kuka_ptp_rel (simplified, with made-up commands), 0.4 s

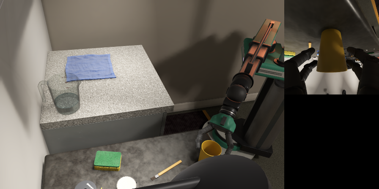R joints -75 114 161 0 -38 -90, 294 918 870, 20 76 -62, -97 25 0, 78, tips 18 -48 147, 18 45 147, -18 45 147, -18 -44 146. Torso joints 692. Camera 416 1502 1559, 20 -75 -63, -95 -30 6

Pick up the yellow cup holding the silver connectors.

PTP_REL {A1 -0.02, A2 1.1, A3 1.0, A4 -0.02, A5 0.09, A6 0.02}
GRIP(65.1)
SET_thumb({thumb_x 0.0, thumb_y 5.2, thumb_z 0.0})
SET_index({index_x 0.0, index_y -5.8, index_z 0.0})
SET_middle({middle_x 0.0, middle_y -5.8, middle_z 0.0})
SET_ring({ring_x 0.0, ring_y 5.8, ring_z 0.0})
